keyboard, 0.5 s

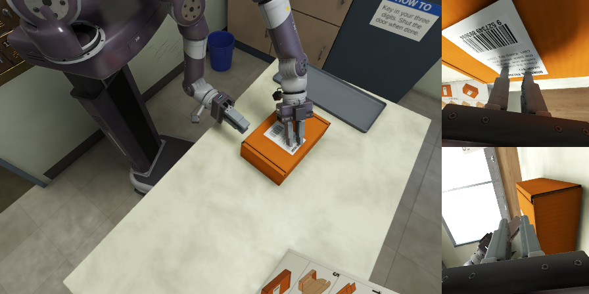R 64 605 429, 72 14 -68, -11 99 9, 19. L 221 620 384, 12 79 -60, 98 0 20, 22. Base. Camera 1519, -1 86 51, 100 1 0

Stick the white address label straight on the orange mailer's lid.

R> a41 r15 s27 i1 j1 z12 L> a24 f7 w22
